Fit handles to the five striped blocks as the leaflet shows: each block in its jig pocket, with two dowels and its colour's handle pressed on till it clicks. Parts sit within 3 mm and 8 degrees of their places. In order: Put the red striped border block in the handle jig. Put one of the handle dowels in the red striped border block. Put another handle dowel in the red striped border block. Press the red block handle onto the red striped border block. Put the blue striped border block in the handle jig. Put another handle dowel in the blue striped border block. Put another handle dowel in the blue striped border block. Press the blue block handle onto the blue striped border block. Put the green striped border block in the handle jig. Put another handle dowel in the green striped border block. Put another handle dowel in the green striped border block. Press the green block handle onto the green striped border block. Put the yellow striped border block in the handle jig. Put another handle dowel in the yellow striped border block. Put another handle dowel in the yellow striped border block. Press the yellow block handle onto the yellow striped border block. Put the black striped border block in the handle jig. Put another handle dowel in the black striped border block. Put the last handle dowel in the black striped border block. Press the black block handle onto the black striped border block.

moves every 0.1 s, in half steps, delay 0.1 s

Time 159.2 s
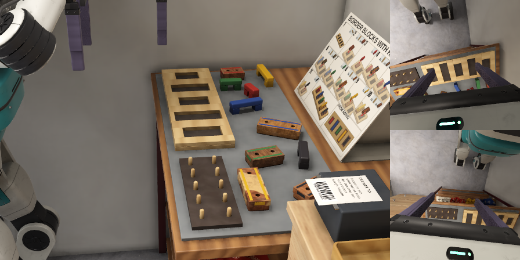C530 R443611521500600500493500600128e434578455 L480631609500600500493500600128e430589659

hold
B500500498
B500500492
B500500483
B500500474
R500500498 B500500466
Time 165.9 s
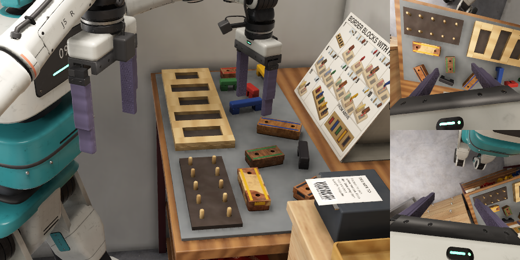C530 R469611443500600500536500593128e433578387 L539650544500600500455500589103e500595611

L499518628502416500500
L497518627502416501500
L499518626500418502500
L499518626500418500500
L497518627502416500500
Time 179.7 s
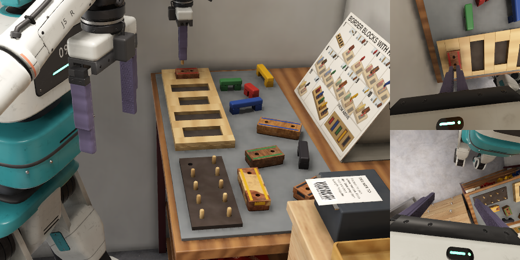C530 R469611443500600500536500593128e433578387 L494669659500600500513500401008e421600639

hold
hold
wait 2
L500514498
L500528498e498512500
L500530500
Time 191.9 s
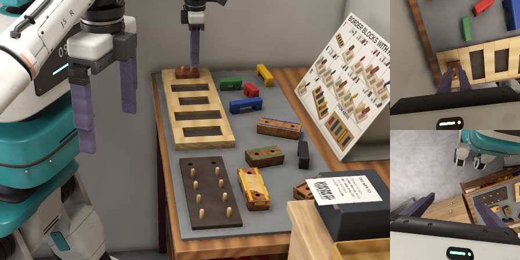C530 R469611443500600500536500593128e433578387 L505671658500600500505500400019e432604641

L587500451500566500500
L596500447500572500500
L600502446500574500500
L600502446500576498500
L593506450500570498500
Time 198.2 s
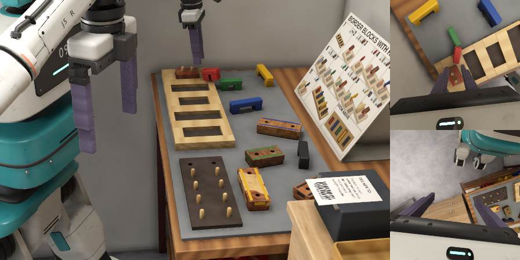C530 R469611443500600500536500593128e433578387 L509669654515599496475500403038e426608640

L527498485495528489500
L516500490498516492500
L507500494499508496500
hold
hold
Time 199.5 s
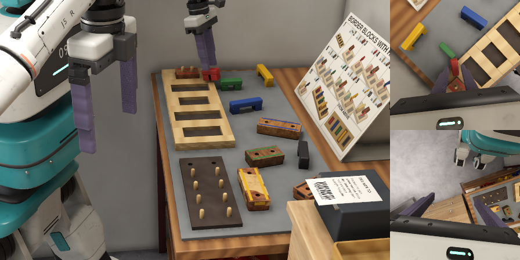C530 R469611443500600500536500593128e433578387 L516673650520597489453499412038e429610640

L504524499
L501514498500500500500
L501506498
hold
hold
L499490502e498508499
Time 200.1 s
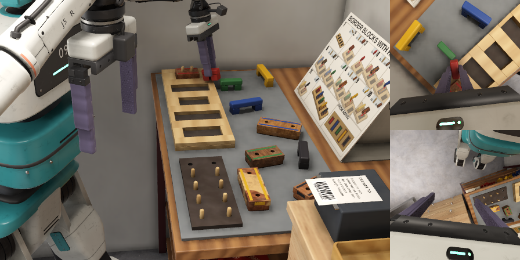C530 R469611443500600500536500593128e433578387 L517678649520597489453500412023e431610640

L495476503
L489460505500498500500
L484452508501494504500
L477462514502484508500
L469482516505470511500
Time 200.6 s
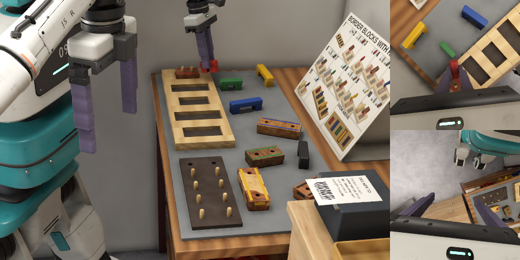C530 R469611443500600500536500593128e433578387 L515670651519598490455500411023e429610640

L456496523506454515500e483494498
L445500528505444519500e485496498
L447500526503446520500
L453500520501454518500
L467504515499468513500
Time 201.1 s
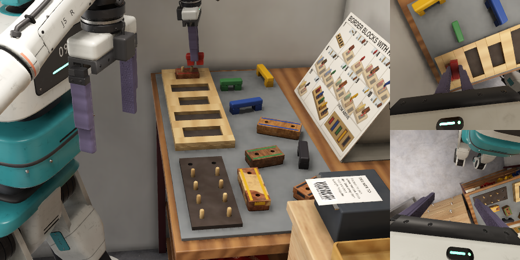C530 R469611443500600500536500593128e433578387 L503668657507600500495500400023e426607640

L482506509500480506500
L491506504501490504500
hold
L500500500
hold
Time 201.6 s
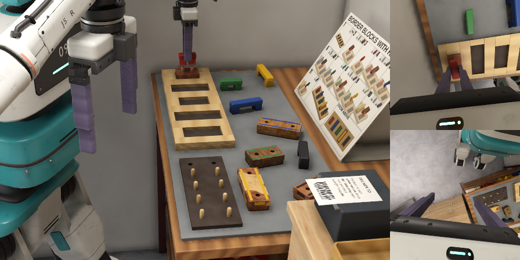C530 R469611443500600500536500593128e433578387 L498669659500600500513500401023e425606640

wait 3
L500504498
L498510499
L498514499
L500514500
L500514500
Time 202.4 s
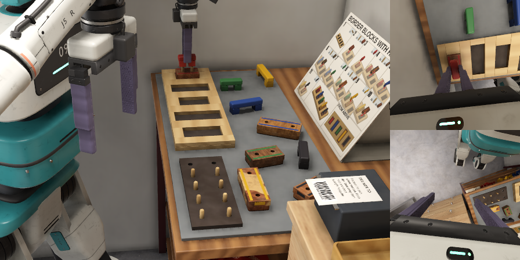C530 R469611443500600500536500593128e433578387 L497671659500600500513500401023e425606640

L500514500
L500516500
L500516500
L500512500
L500508500e500508500
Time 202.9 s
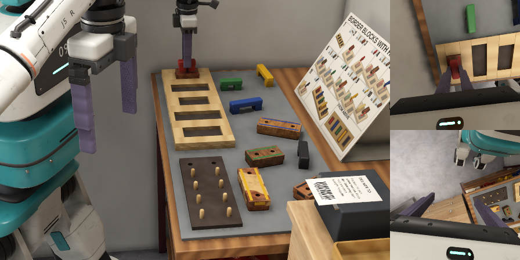C530 R469611443500600500536500593128e433578387 L497675659500600500513500401023e425606640

L500508500
L500510500
hold
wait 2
L500504500
L500502500498500500514
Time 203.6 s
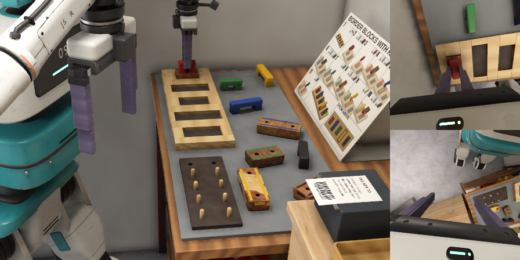C530 R469611443500600500536500593128e433578387 L497675659500600500513500401023e425607640

L500500500500500500509
hold
hold
hold
hold
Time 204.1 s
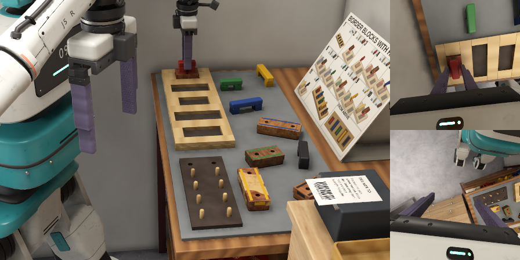C530 R469611443500600500536500593128e433578387 L497675659500600500513500401037e425607640

L500498500
L500486500
L500474500
L500466500
L503466497
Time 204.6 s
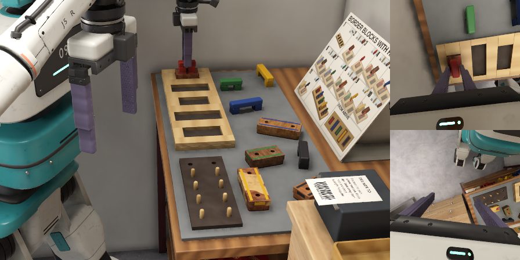C530 R469611443500600500536500593128e433578387 L497672659500600500513500401032e425606640

L513480484498502500500
L525494469498504500531e521508503
L544500446500508500500
L561500425500512500500
L571500412500514500500
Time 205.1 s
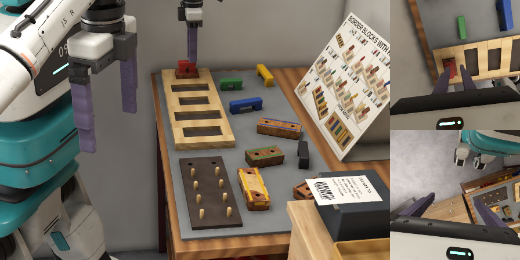C530 R469611443500600500536500593128e433578387 L503668652500600500510500400037e429606640

L576500407500516500500e573498502
L577500404500516500500e582500498
L579500404500516500500
L579500404500516498500
L577500406498514499500
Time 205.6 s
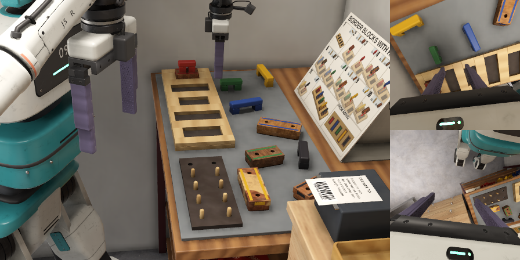C530 R469611443500600500536500593128e433578387 L524668626499600500495500400063e451604640

L577500406498514500500
L577500404500516500500
L579500404500516498500
L577500406500516498500
Re500500500 L574506409500514498500e586490441
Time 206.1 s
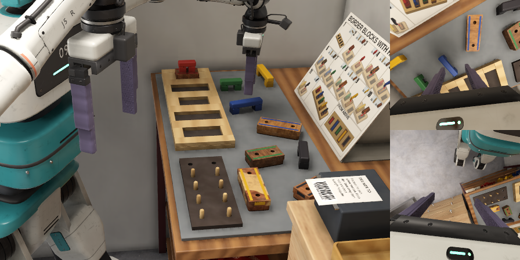C530 R469611443500600500536500593128e433578387 L545668600499600500481500402063e478602631

L571514414500514498500
L559528430500512498500
L539542451500508498500
L522538474
L508526492500502498500
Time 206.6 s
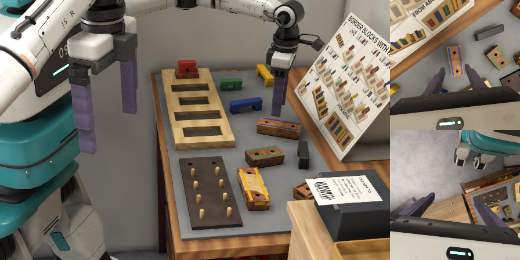C530 R469611443500600500536500593128e433578387 L562674579499600500469500405063e497602615

L502512500
hold
hold
hold
hold
hold
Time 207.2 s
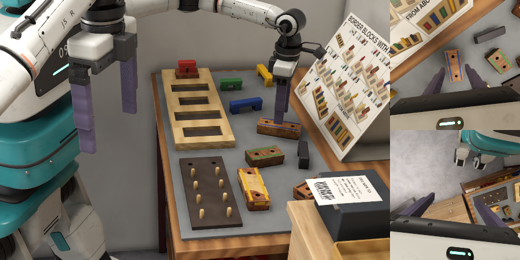C530 R469611443500600500536500593128e433578387 L563677578500600500468500405063e498603614

hold
L500516502500498500500
L499532502
L499536502
L500532500500500500476
L502520500
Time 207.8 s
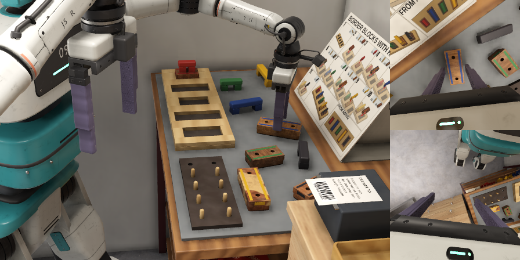C530 R469611443500600500536500593128e433578387 L563683578500600500469500405063e498604614

L500512500
hold
hold
hold
L488488509500498500500
L475470523500494500500
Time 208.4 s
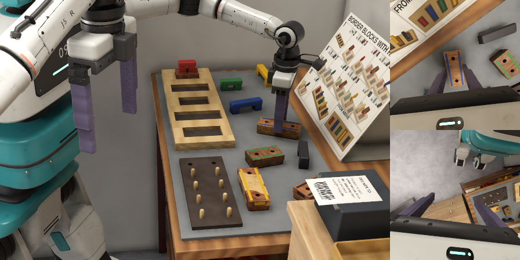C530 R469611443500600500536500593128e433578387 L563685578500600500469500405049e498605613

L455446542500490498500
L435436562500486500500
L418450576500484502500
L409472583499482502500
L408488585499482502500
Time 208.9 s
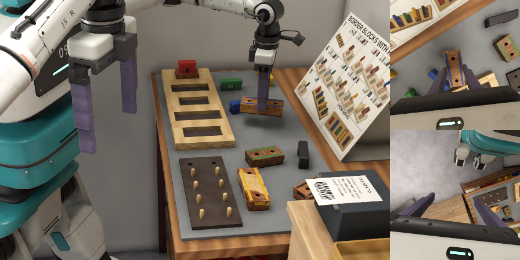C530 R469611443500600500536500593128e433578387 L549673591501600500479500402049e483602627

L406496586500482502500
L406500586500480502500e390504538
Re502502501 L407500587500480502500e389508528
L407500587500482502500e389508518
L409502583500482502500e393506508
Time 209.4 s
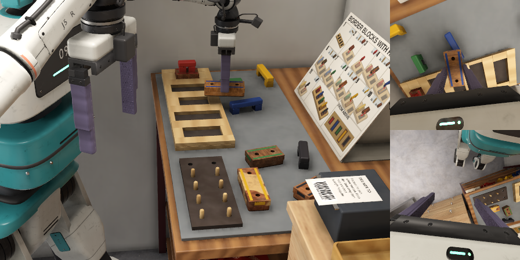C530 R469611443500600500536500593128e433579387 L523672615501600500498500400049e452603640

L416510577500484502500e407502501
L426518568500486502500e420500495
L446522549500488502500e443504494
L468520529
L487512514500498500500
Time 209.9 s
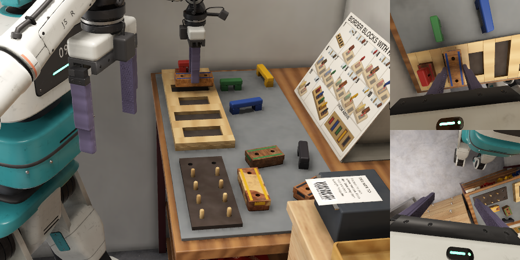C530 R469611443500600500536500593128e433578387 L502675634500600500512500401049e428605640

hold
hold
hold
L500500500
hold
